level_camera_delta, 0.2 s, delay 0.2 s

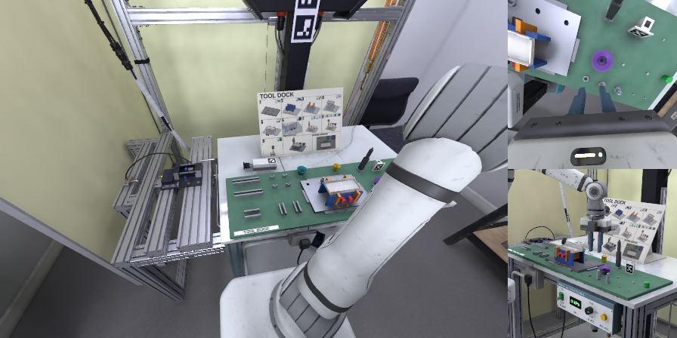R 509 435 412, 0 100 0, 83 0 56, 25. Camera 562, 0 69 72, 100 0 0

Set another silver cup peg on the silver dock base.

R537546491499508499500
